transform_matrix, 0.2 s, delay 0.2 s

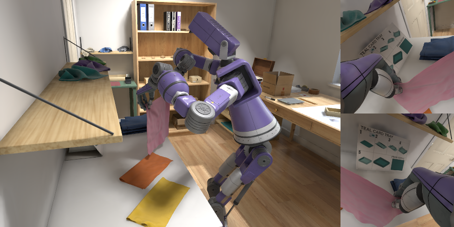R 396 -29 1093, 4 15 -99, 97 -26 0, 0, tips 15 41 124, 21 50 125, 4 49 125, -13 47 122. L 461 178 1092, -5 -15 -99, -94 34 0, 0, tips 15 -43 124, 22 -51 126, 5 -49 125, -13 -47 121. Base. Camera 235 1293 1460, 10 -94 -33, -99 -11 2
right matrix: 0.253 0.967 0.041 0.396 0.955 -0.256 0.147 -0.029 0.153 0.002 -0.988 1.093; gripper: 0.000; thumb: 0.015 0.041 0.124; index: 0.021 0.050 0.125; middle: 0.004 0.049 0.125; ring: -0.013 0.047 0.122
left matrix: -0.336 -0.941 -0.052 0.461 -0.929 0.340 -0.147 0.178 0.156 -0.002 -0.988 1.092; gripper: 0.000; thumb: 0.015 -0.043 0.124; index: 0.022 -0.051 0.126; middle: 0.005 -0.049 0.125; ring: -0.013 -0.047 0.121
base: 0.000 0.000 0.000

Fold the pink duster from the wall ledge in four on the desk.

right matrix: 0.256 0.966 0.021 0.402 0.954 -0.256 0.153 -0.031 0.153 -0.020 -0.988 1.084; thumb: 0.020 0.074 0.107; index: 0.019 0.027 0.114; middle: 0.005 0.041 0.120
left matrix: -0.332 -0.940 -0.076 0.467 -0.930 0.340 -0.137 0.176 0.155 0.025 -0.988 1.083; thumb: 0.020 -0.076 0.106; index: 0.019 -0.030 0.115; middle: 0.005 -0.039 0.119
